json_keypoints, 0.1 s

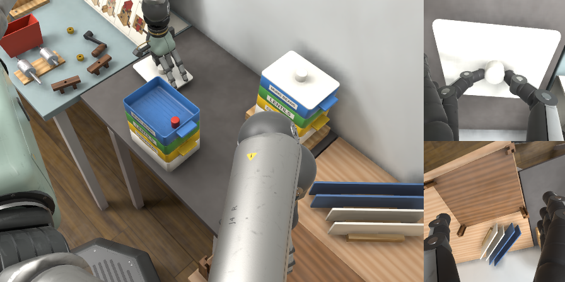R 449 -290 303, 0 0 -100, 0 100 0, 126, tips 0 -75 145, 23 74 147, 0 74 147, -23 74 147. L 528 401 50, 0 0 -100, -23 97 0, 23, tips 0 22 144, 23 -92 138, 0 -20 146, -23 -90 139. Base. Camera 217 -479 1028, 27 47 -84, 88 -47 2
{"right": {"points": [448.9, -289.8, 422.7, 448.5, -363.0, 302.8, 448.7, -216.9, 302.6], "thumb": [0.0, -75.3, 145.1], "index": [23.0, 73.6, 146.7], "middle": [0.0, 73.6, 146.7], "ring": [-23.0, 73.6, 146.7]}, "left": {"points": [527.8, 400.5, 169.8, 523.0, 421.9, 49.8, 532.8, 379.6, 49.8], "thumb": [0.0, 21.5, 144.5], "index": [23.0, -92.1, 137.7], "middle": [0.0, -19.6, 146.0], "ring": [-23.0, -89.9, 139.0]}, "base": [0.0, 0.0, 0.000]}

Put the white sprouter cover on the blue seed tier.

{"right": {"points": [448.6, -290.3, 422.7, 448.1, -363.4, 302.7, 448.3, -217.3, 302.7]}, "left": {"points": [529.3, 395.9, 211.7, 526.0, 410.2, 91.7, 532.5, 382.2, 91.7], "thumb": [0.0, 9.2, 140.6], "index": [23.0, -86.1, 141.7], "middle": [0.0, -0.9, 139.0], "ring": [-23.0, -82.9, 143.0]}}
